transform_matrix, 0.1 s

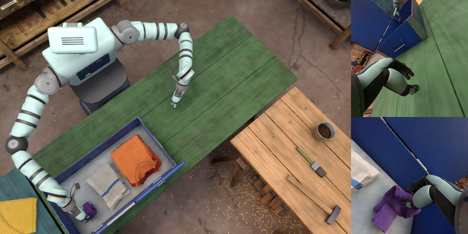R 683 -457 71, 17 1 -99, 99 1 17, 5, tips 10 29 104, 19 46 105, 3 48 107. L 492 249 73, 0 0 -100, -51 86 0, 24, tips 13 -21 104, 18 -58 106, 3 -58 105. Base. Camera 897 -112 1470, -23 21 -95, 63 78 2
right matrix: -0.009 0.985 0.172 0.683 1.000 0.008 0.006 -0.457 0.005 0.172 -0.985 0.071; gripper: 0.005; thumb: 0.010 0.029 0.104; index: 0.019 0.046 0.105; middle: 0.003 0.048 0.107
left matrix: -0.862 -0.507 0.001 0.492 -0.507 0.862 0.003 0.249 -0.002 0.002 -1.000 0.073; gripper: 0.024; thumb: 0.013 -0.021 0.104; index: 0.018 -0.058 0.106; middle: 0.003 -0.058 0.105
base: 0.000 0.000 0.000

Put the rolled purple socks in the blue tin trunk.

right matrix: -0.005 0.979 0.202 0.692 1.000 0.004 0.003 -0.457 0.002 0.202 -0.979 0.064; gripper: 0.000; thumb: 0.014 0.044 0.099; index: 0.017 0.037 0.101; middle: 0.004 0.041 0.103
left matrix: -0.862 -0.507 0.001 0.492 -0.507 0.862 0.002 0.249 -0.002 0.001 -1.000 0.073
